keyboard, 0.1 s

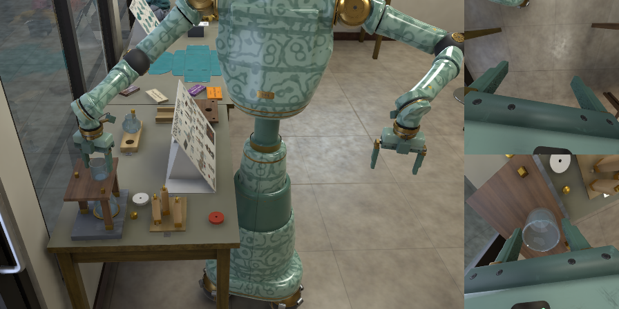R -403 834 1098, 0 100 0, 97 0 -26, 67. L 504 760 1027, 0 100 0, 98 0 -20, 110. Base. Camera 1051, 2 58 82, 100 -3 0

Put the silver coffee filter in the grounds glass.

R> r2
